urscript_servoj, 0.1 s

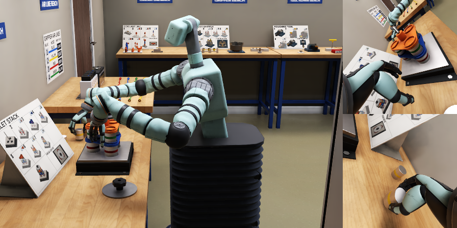R joints 67 42 -50 77 78 -65 28, 651 -128 42, 0 0 -100, 83 55 0, 33, tips 13 17 104, 18 62 105, 3 63 105. L joints 30 74 -2 107 125 -91 -2, 479 333 161, 0 0 -100, -55 84 0, 58, tips 12 -4 105, 18 -74 105, 3 -74 105. Torso joints 177. Base. Camera 225 1801 707, -2 -96 -28, -100 2 0
servoj([1.1762, 0.7332, -0.8667, 1.3482, 1.3560, -1.1366, 0.4917]) # right
rq_move(149) # right
set_thumb([0.013, 0.017, 0.104]) # right
set_index([0.018, 0.062, 0.105]) # right
set_middle([0.003, 0.063, 0.105]) # right
servoj([0.5156, 1.2953, -0.0276, 1.8750, 2.1736, -1.5821, -0.0427]) # left
rq_move(73) # left
set_thumb([0.012, -0.004, 0.105]) # left
set_index([0.018, -0.074, 0.105]) # left
set_middle([0.003, -0.074, 0.105]) # left
set_torso([0.177])
set_base([0.000, 0.000, 0.0000])

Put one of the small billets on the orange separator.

servoj([1.2339, 0.7249, -0.8710, 1.3878, 1.3749, -1.2127, 0.5834]) # right
rq_move(197) # right
set_thumb([0.014, 0.030, 0.101]) # right
set_index([0.018, 0.053, 0.103]) # right
set_middle([0.003, 0.058, 0.104]) # right
servoj([0.5141, 1.2951, -0.0265, 1.8749, 2.1737, -1.5818, -0.0438]) # left
rq_move(72) # left
set_index([0.018, -0.075, 0.105]) # left
set_middle([0.003, -0.075, 0.105]) # left
set_base([0.000, 0.000, 0.0002])
